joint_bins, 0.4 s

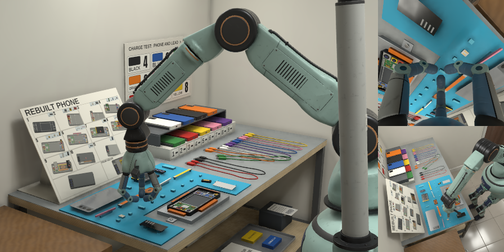R joints -18 39 90 -7 47 19, 504 160 43, -4 -7 -100, 100 8 -4, 15, tips 0 -16 133, 14 8 133, -14 8 133. Torso joints 290. Base. Camera -320 1192 614, 53 -81 -26, -84 -55 1

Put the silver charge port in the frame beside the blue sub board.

120 141 102 138 132 147 27 128 128 128 128 128 128 128 128 128 128 128 128 128
